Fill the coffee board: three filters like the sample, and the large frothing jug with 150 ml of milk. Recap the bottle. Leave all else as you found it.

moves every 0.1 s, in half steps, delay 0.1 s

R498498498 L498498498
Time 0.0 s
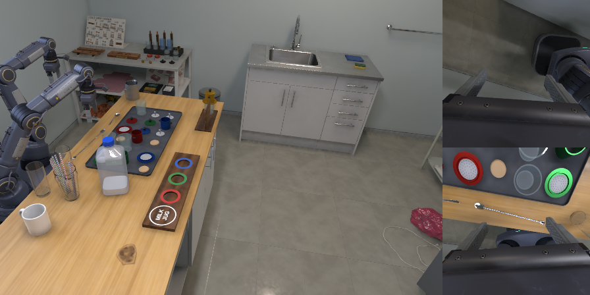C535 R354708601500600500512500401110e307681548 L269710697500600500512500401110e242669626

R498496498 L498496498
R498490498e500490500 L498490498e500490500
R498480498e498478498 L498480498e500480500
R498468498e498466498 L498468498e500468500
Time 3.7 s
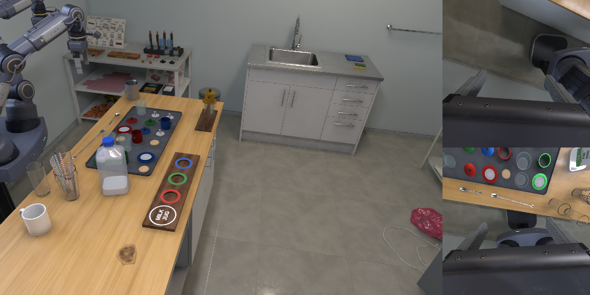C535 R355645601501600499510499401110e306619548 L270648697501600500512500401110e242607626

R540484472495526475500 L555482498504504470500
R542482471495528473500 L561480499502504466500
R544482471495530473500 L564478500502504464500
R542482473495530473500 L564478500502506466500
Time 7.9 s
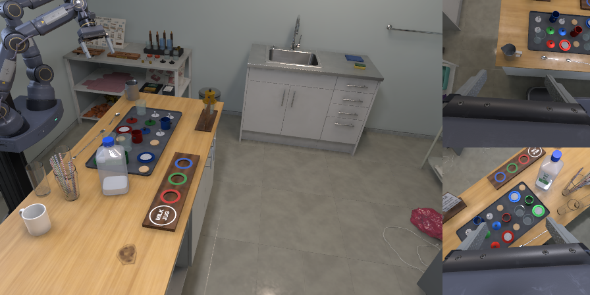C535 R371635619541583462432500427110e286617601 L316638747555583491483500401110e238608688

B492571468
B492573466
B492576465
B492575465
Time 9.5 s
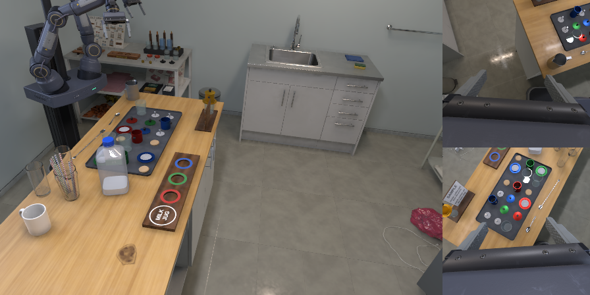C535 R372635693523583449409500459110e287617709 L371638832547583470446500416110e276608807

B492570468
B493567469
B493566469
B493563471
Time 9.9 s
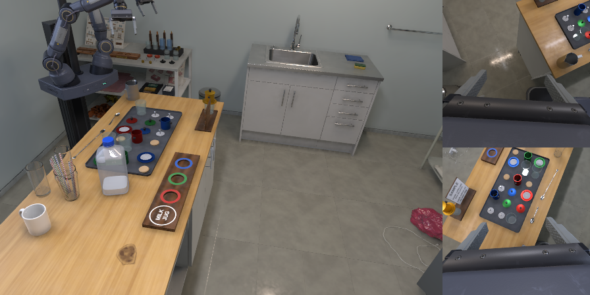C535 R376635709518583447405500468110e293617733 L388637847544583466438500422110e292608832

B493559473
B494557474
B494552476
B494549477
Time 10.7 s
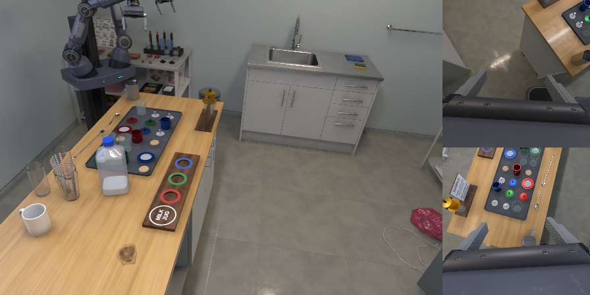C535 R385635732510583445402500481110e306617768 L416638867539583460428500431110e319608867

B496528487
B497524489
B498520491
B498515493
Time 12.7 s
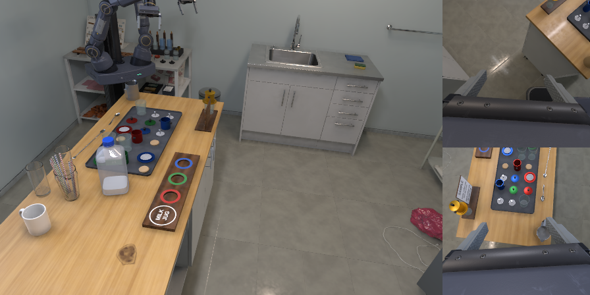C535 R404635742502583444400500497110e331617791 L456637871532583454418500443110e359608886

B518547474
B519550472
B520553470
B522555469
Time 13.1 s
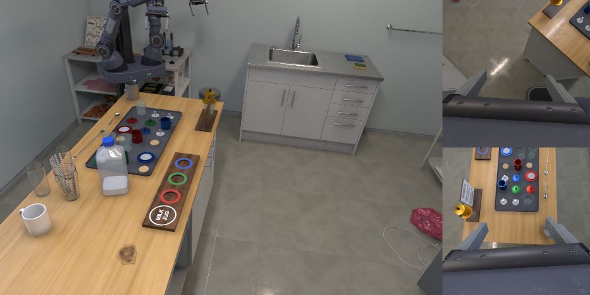C535 R416635743497583444400500504110e346617797 L477637867529583452414500449110e381608890

B523557468
B523559466
B524561465
B525565463
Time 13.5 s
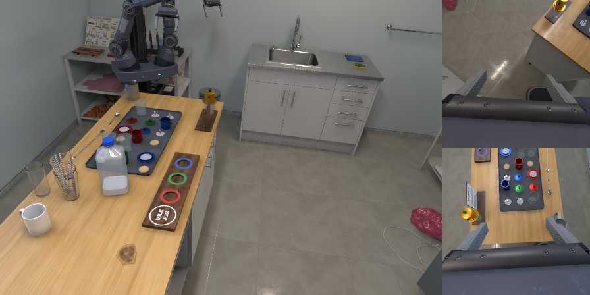C535 R429635742492583444401500514110e365617802 L502638860524583450410500457110e408608891

B526566463
B526567462
B528570461
B528572460
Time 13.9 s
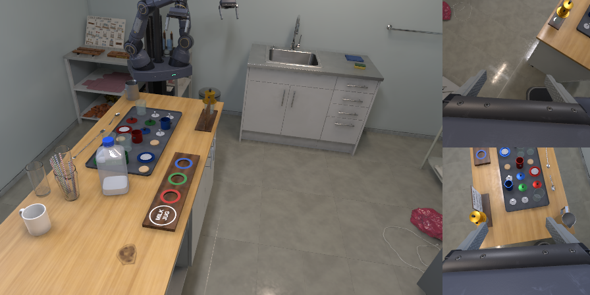C535 R445635740486583446403500524110e387617807 L530637850519583447405500467110e440608891

B528570460
B529572459
B530574458
B529574458
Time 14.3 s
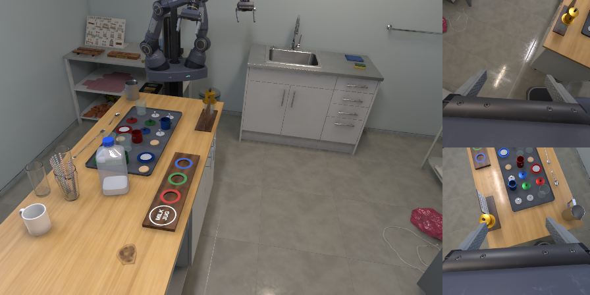C535 R461635736480583447407500536110e412617809 L559637835512583445402501479110e474608886

B529574458
B530574458
B530574459
B530575458
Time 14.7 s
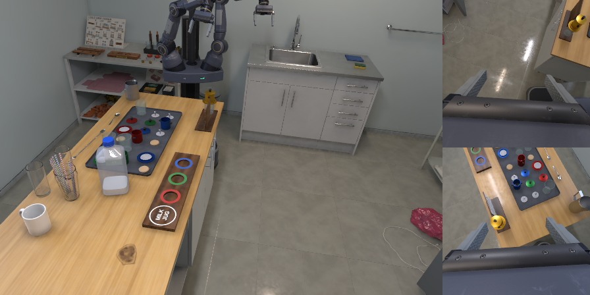C535 R479635729474583450411500547110e438617808 L588638816505583444400500491110e509608877

B530575457
B530574458
B529572459
B529573459
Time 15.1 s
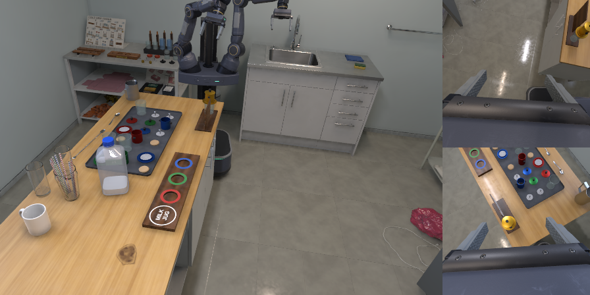C535 R495635721468583454418500557110e464617804 L613638793499583444400500503110e543608864

B528572459
B528571460
B528569461
B527568461
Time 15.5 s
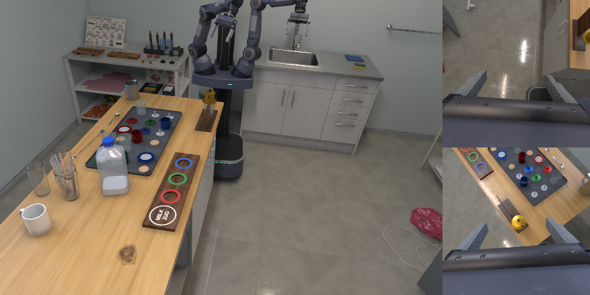C535 R509635711463583458425500566110e488617797 L635638769492583445401500514110e573608847

B526567462
B525564464
B525563465
B524561465
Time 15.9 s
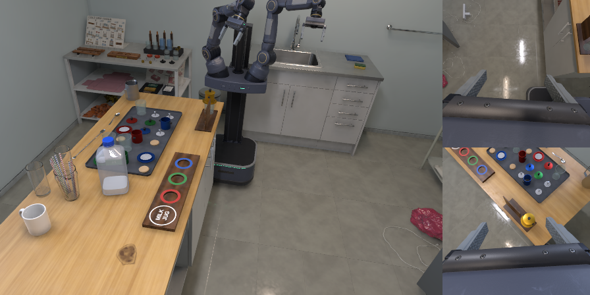C535 R520635700458583462433500574110e509617788 L652637745486583446403500525110e599608829

B523559467
B522556469
B521553470
B520552470
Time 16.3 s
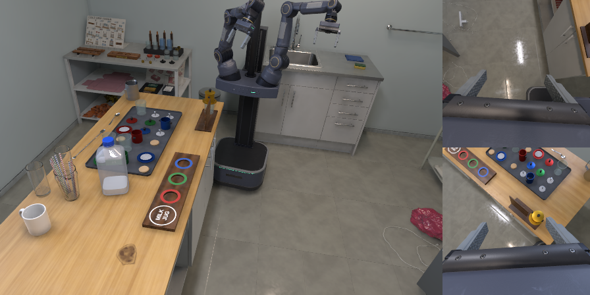C535 R530635690455583466440500580110e527617778 L665638722481583447406500534110e621608810

B518548473
B517546474
B516541477
B515538479
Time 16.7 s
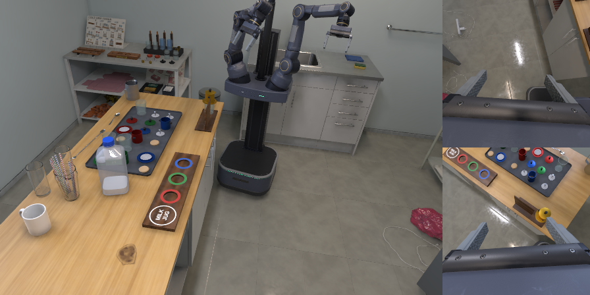C535 R537635681452583470446500584110e541617769 L674638702477583449409500541110e637608793

B513535480
B512533481
B511530483
B510526486
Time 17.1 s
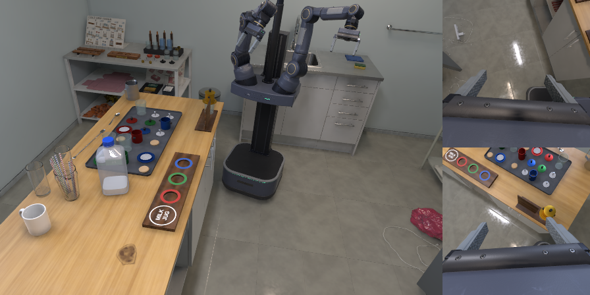C535 R541635674451583473451500587110e551617761 L679638687474583450411500546110e649608780

B508523487
B507519489
B506516491
B504511494
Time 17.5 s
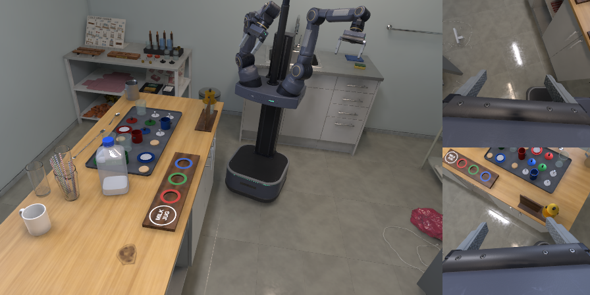C535 R543635670450583474454500589110e557617756 L682638679473583451413500549110e655608771

B503508496
B502504498
hold
hold
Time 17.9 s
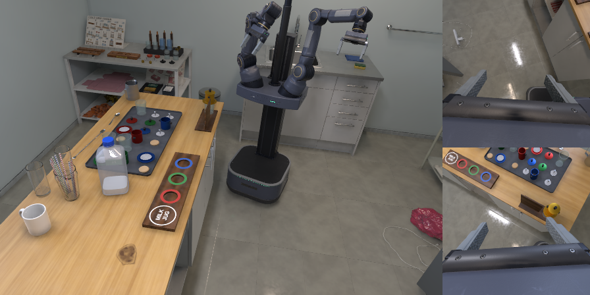C535 R545635668450583475455500589110e560617754 L683638675472583452414500550110e658608767

hold
hold
hold
B501501500
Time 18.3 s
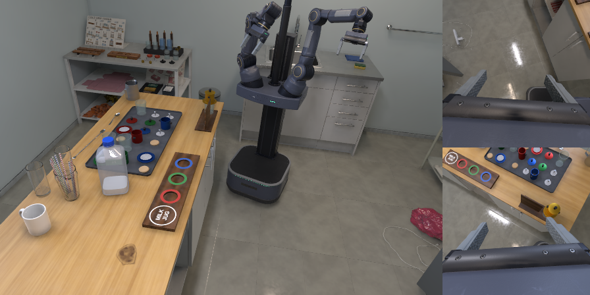C535 R545635668450583475455500589110e560617754 L683638675472583452414500550110e658608767

B504502498
B510505496
B515508494
B520511493
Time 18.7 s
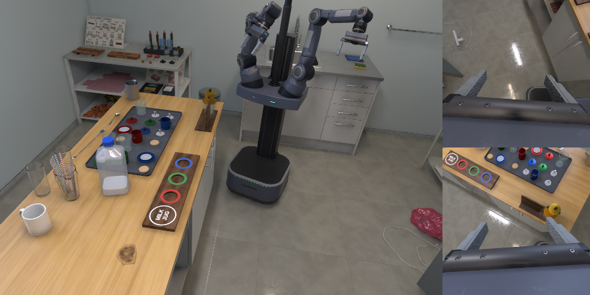C535 R544635666449583475456500590110e560617752 L683637672472583452414501551110e658608765

B525513491
B531516489
B535518487
B539521486
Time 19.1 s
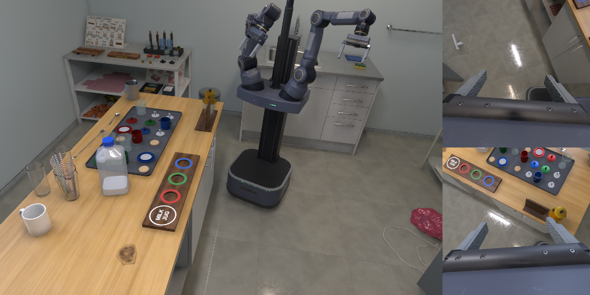C535 R541635656449583477458500591110e559617742 L680637658470583452415500553110e658608752

B544523484
B549525482
B552526481
B555528480
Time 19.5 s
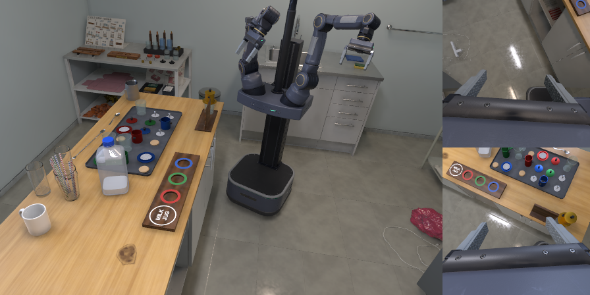C535 R535635638448583479463500593110e558617725 L674637634468583454418500557110e657608731

B557530479
B562532477
B565533476
B565532477
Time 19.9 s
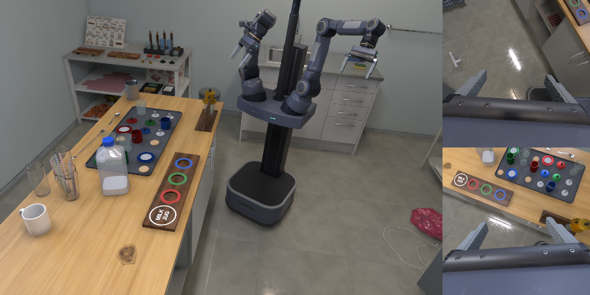C535 R527635616447583482469500595110e554617701 L665637602465583456422500562110e653608701

B568534476
B568535475
B568535474
B569535475
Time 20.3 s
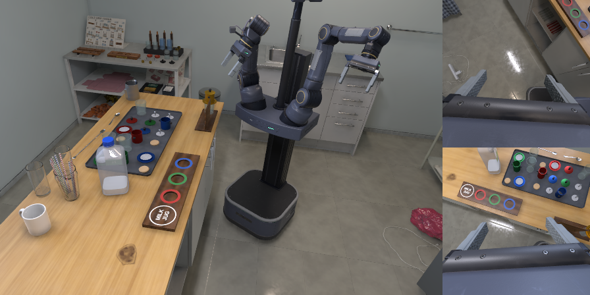C535 R515635590445583486475500597110e549617674 L652638567462583459426500568110e647608667

B570535475
B569535475
B569535474
B569535475
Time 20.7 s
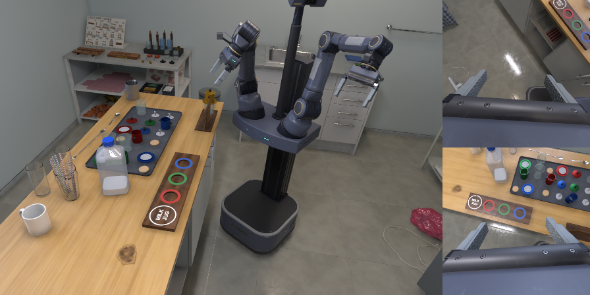C535 R501635566445583490482500598110e541617647 L636637533459583461432500573110e639608633

B566533476
B563532477
B561531477
B558530479
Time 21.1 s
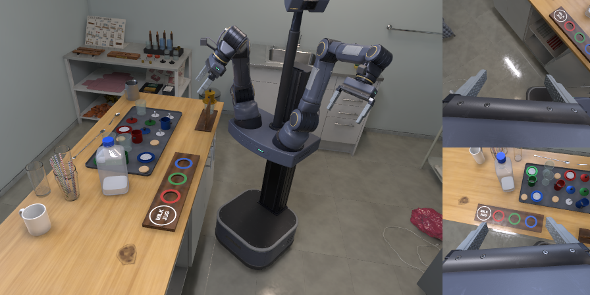C535 R486635544444583494489500599110e531617622 L618637502457583464437500577110e628608601

B556529480
B552527481
B548525482
B544523484
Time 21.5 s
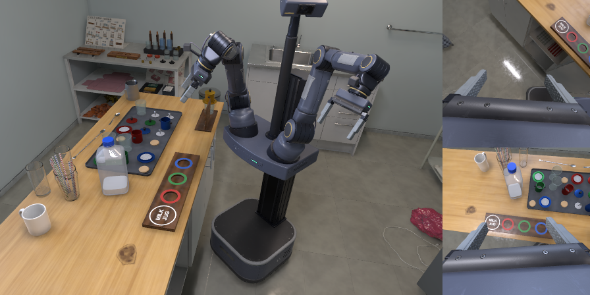C535 R473635526444583498495500600110e522617600 L602638476455583467441500581110e617608574

B539520486
B536519487
B531516488
B526513490
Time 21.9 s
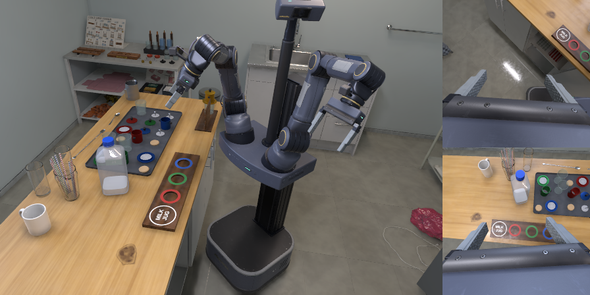C535 R462635514444583500499500600110e515617585 L590638459454583469445500583110e609608555

B521511492
B515508495
B510506497
hold
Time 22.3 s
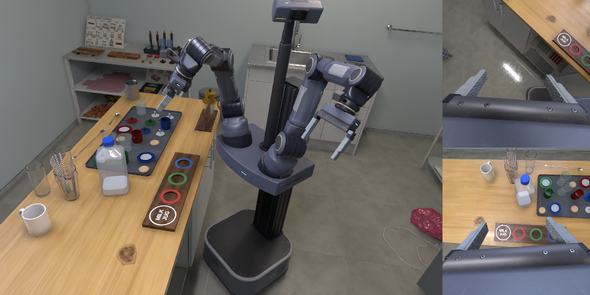C535 R457635508444583501501500600110e510617578 L584638450453583470446500584110e604608545

hold
hold
hold
hold
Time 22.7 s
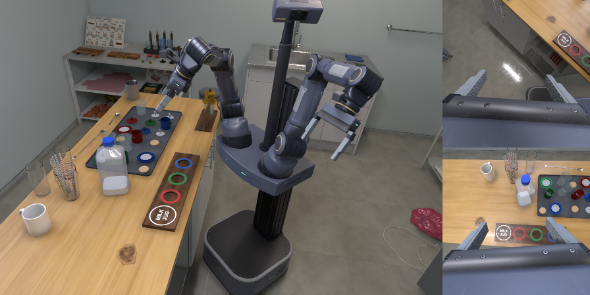C535 R457635507444583501501500600110e510617576 L583637450453583470446500584110e603608543

hold
hold
hold
R494510515500500498482
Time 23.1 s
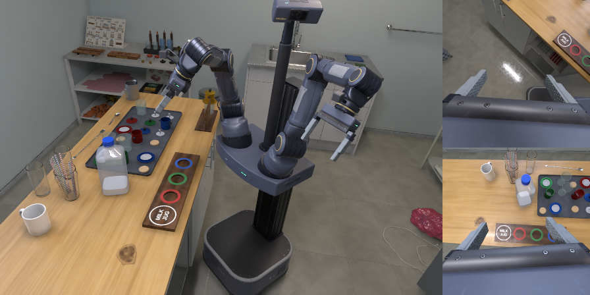C535 R457635507444583501501500600110e510617576 L583638449453583470446500584110e603608543

R483522526500498496500
R468542547501498492500
R456558563499496488500
R449570574500496486500
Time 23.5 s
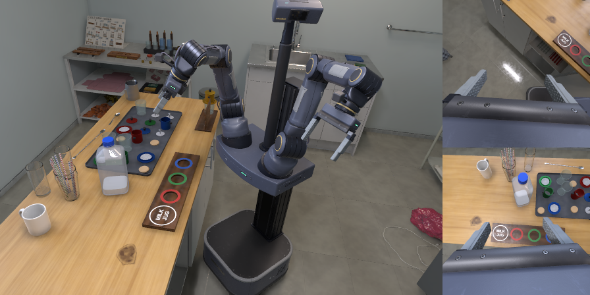C535 R452642513447585501500499600093e508615582 L583638449453583470446500584110e603608543

R449570576500496486500
R449572576502496486500
R447572576500496484500
R447572574500496484500
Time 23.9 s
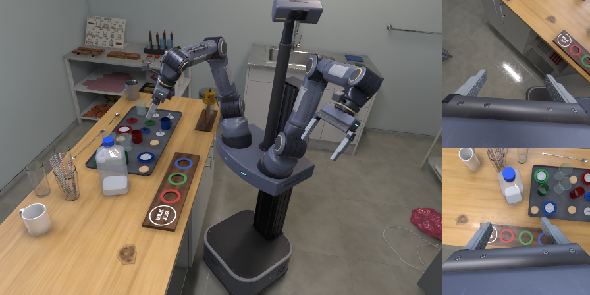C535 R441657528456590500497499600092e502612597 L583637450453583470447500584110e603608543

R449572574502498486500
R451572575502496486500
R449570574500496486500
R447570574500496486500
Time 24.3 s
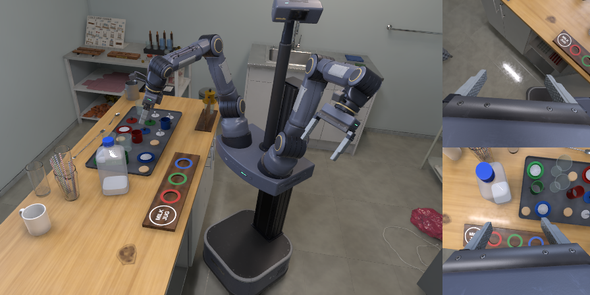C535 R432670541464593500495498600092e497612606 L583637450453583470447500584110e603608543

R449570574502496486500
R449574574502496486500
R449570572502496486500
R449570572502498486500
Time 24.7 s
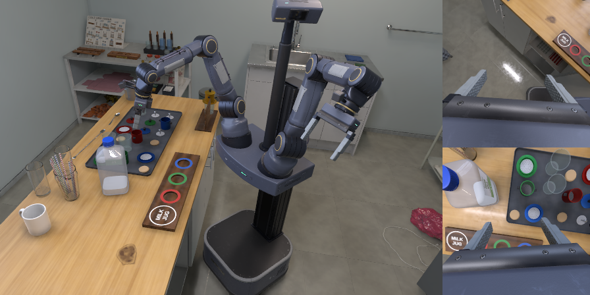C535 R419687558475597499491499600092e492614610 L583637450453583470446500584110e603608543

R447572574500498486500
R449572574500496486500
R449568572500496486500
R449570572502496486500
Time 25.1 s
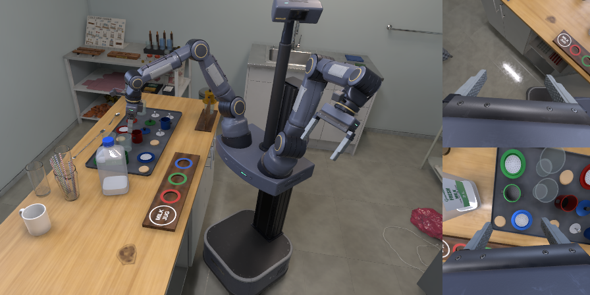C535 R408702573486599499489499599092e483619610 L583637450453583470447500584110e603608543

R449570574502496486500
R449568572501496488500
R454564569501496488500
R466550552501498490500
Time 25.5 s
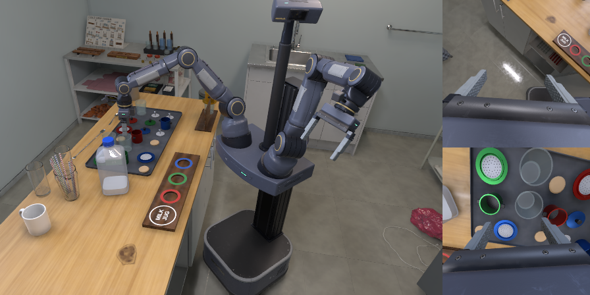C535 R397717587496600500486500599092e471628611 L583637450453583470446500584110e603608543

R478532536501498494500
R490512515
hold
R502498500
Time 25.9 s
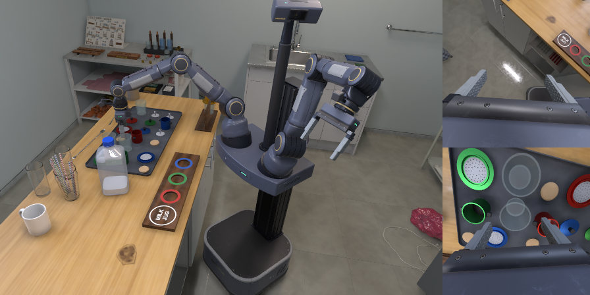C535 R393723594500600500485500599092e464636612 L583637450453583470446500584110e603608543

hold
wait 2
R502498498
R502498496
hold
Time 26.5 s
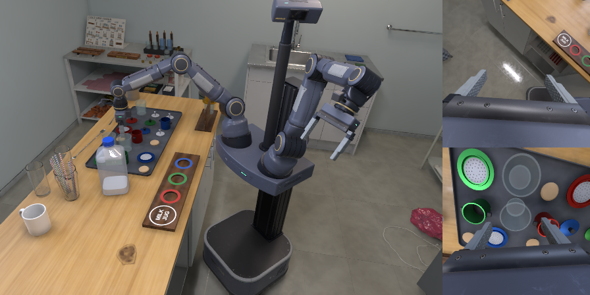C535 R393723593500600500485500599092e464636612 L583637450453583470446500584110e603608543

hold
hold
R502512500
R502530500
R502548500
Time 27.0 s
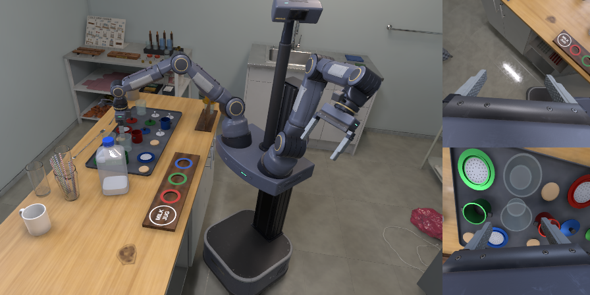C535 R393724593500600500485500599092e463636612 L583637450453583470446500584110e603608543

R500554502
R500544502
R502528502
R502512500
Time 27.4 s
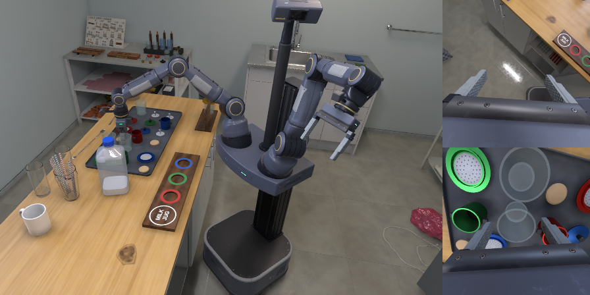C535 R393734593500600500485500599092e460640611 L583637450453583470446500584110e603608543

hold
R502498500
R502498500500500500474
hold
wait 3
